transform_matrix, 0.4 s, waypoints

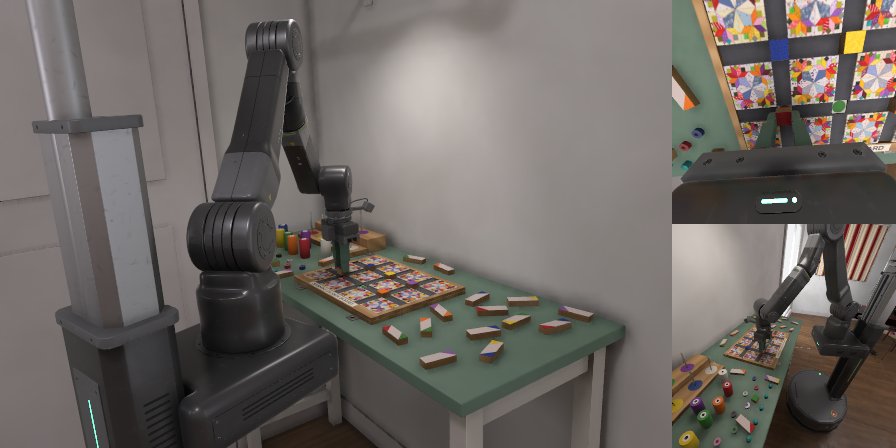R 513 167 44, 0 0 -100, -28 -96 0, 21. Base. Camera -456 -707 478, 72 66 -24, 66 -75 -6
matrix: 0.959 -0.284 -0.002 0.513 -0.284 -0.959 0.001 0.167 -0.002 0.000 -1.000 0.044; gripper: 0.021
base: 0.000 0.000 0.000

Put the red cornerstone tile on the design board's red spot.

matrix: 0.959 -0.284 -0.002 0.512 -0.284 -0.959 0.001 0.166 -0.002 0.000 -1.000 0.042; gripper: 0.000
